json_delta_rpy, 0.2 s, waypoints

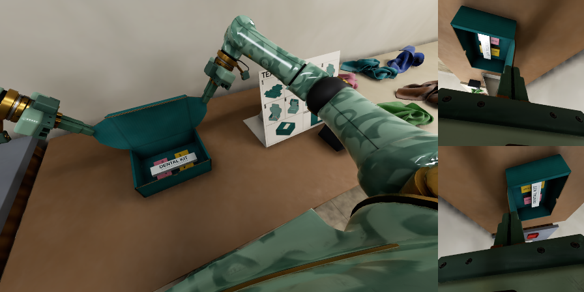R 597 -182 205, 0 57 -82, -100 0 0, 2. L 595 180 207, 1 -59 -81, 100 2 0, 2. Base. Head -25 52. Camera 158 -32 526, 56 -26 -79, -42 -91 0

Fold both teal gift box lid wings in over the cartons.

{"right": {"position": {"x": 0.3, "y": 1.4, "z": -6.8}, "rotation": {"roll": -0.1, "pitch": 0.2, "yaw": 0.0}, "grip": 0.00}, "left": {"position": {"x": -0.3, "y": -2.7, "z": -8.4}, "rotation": {"roll": 0.2, "pitch": 0.3, "yaw": -0.1}, "grip": 0.00}, "base": {"forward": -0.2, "left": 0.1, "turn_left": 0.0}, "head": {"pan": 0.1, "tilt": 0.0}}
